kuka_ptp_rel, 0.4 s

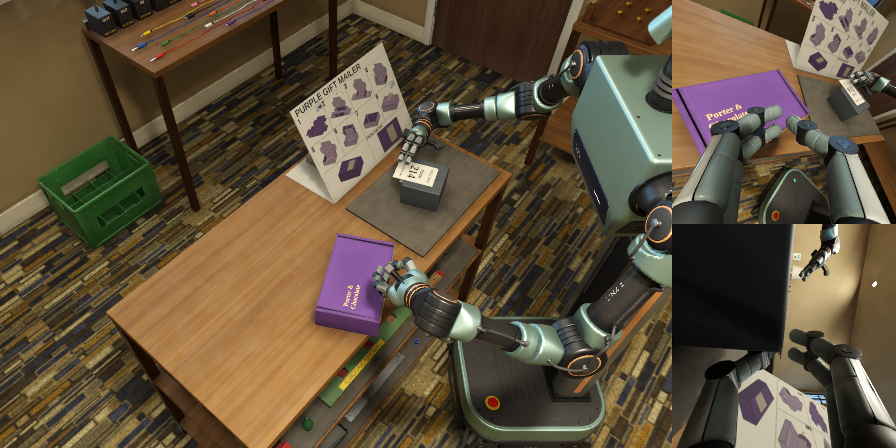R joints 0 38 61 134 -85 -120, 464 -331 907, 42 91 1, -13 5 99, 10, tips 0 -14 145, 12 14 147, -12 11 147. L joints 14 12 103 63 -86 64, 544 108 994, 31 -79 -53, -73 -56 40, 4, tips 0 11 145, 12 -10 147, -12 -10 146. Torso joints 748. Base. Camera 661 820 2010, 0 -64 -77, -100 0 0

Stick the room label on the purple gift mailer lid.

R: GRIP(0.0)
R: SET_thumb({thumb_x 0.0, thumb_y 6.1, thumb_z 0.0})
R: SET_index({index_x 0.0, index_y -5.8, index_z 0.1})
R: SET_middle({middle_x 0.0, middle_y -5.2, middle_z 0.0})
L: GRIP(3.9)
